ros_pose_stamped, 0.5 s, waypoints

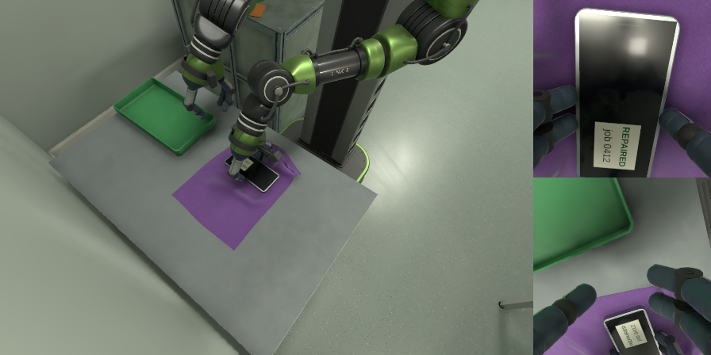R 431 -120 102, 0 0 -100, -96 28 0, 38, tips 0 -28 145, 12 27 146, -12 27 147. L 466 28 17, 0 0 -100, 100 -3 0, 59, tips 0 36 145, 12 -40 146, -12 -40 146. Base. Camera 730 287 619, -39 -30 -87, -62 78 0
right_pose: {position: {x: 0.4311, y: -0.1196, z: 0.1020}, orientation: {x: 0.599, y: -0.801, z: -0.002, w: 0.001}}
right_gripper: {position: 0.0378}
right_thumb: {thumb_x: 0.0000, thumb_y: -0.0281, thumb_z: 0.1455}
right_index: {index_x: 0.0115, index_y: 0.0267, index_z: 0.1463}
right_middle: {middle_x: -0.0115, middle_y: 0.0269, middle_z: 0.1465}
left_pose: {position: {x: 0.4655, y: 0.0275, z: 0.0168}, orientation: {x: -0.718, y: -0.696, z: 0.003, w: 0.000}}
left_gripper: {position: 0.0590}
left_thumb: {thumb_x: 0.0000, thumb_y: 0.0361, thumb_z: 0.1448}
left_index: {index_x: 0.0115, index_y: -0.0401, index_z: 0.1464}
left_middle: {middle_x: -0.0115, middle_y: -0.0399, middle_z: 0.1465}
base: {forward: 0.0000, left: 0.0000, turn_left: 0.000}

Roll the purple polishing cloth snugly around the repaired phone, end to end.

right_pose: {position: {x: 0.4286, y: -0.1143, z: 0.0990}, orientation: {x: 0.601, y: -0.800, z: -0.002, w: 0.002}}
right_thumb: {thumb_x: 0.0000, thumb_y: -0.0282, thumb_z: 0.1452}
right_index: {index_x: 0.0115, index_y: 0.0265, index_z: 0.1466}
right_middle: {middle_x: -0.0115, middle_y: 0.0267, middle_z: 0.1469}
left_pose: {position: {x: 0.4648, y: 0.0281, z: 0.0259}, orientation: {x: -0.715, y: -0.699, z: 0.003, w: 0.001}}
left_gripper: {position: 0.0728}
left_thumb: {thumb_x: 0.0000, thumb_y: 0.0454, thumb_z: 0.1451}
left_index: {index_x: 0.0115, index_y: -0.0436, index_z: 0.1464}
left_middle: {middle_x: -0.0115, middle_y: -0.0439, middle_z: 0.1465}
